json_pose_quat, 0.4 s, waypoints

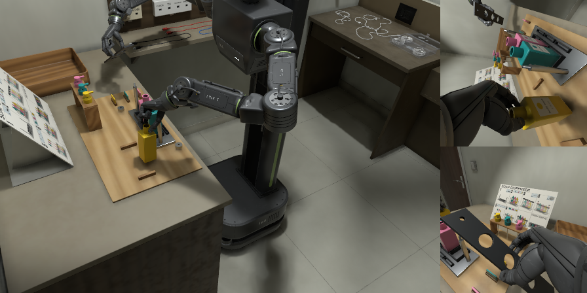R 463 -319 990, -10 57 -82, 98 18 0, 36, tips 12 12 104, 20 61 105, 6 61 105, -9 36 47, -18 35 43. L 525 147 954, 55 18 -81, -31 95 0, 17, tips 13 -23 104, 19 -52 105, 4 -52 105, -8 -33 50, -18 -33 45. Base. Camera 818 1045 1698, -41 -63 -66, -86 51 4
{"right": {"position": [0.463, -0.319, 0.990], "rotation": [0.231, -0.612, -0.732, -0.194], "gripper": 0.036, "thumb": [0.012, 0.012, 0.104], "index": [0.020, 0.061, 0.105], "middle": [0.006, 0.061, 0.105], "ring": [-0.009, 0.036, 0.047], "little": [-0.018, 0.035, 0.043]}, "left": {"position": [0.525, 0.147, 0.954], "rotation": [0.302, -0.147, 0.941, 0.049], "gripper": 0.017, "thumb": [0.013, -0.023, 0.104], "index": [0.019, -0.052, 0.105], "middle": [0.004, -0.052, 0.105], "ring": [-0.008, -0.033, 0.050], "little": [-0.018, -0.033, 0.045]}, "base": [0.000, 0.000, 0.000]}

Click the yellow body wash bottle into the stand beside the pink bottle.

{"right": {"position": [0.464, -0.320, 0.990], "rotation": [0.230, -0.613, -0.731, -0.191], "gripper": 0.022, "thumb": [0.014, 0.037, 0.099], "index": [0.019, 0.050, 0.103], "middle": [0.005, 0.050, 0.101], "little": [-0.018, 0.034, 0.044]}, "left": {"position": [0.538, 0.041, 0.978], "rotation": [0.304, -0.152, 0.939, 0.050], "gripper": 0.002, "thumb": [0.015, -0.043, 0.098], "index": [0.018, -0.041, 0.101], "middle": [0.004, -0.043, 0.101], "ring": [-0.008, -0.034, 0.049], "little": [-0.017, -0.033, 0.044]}}
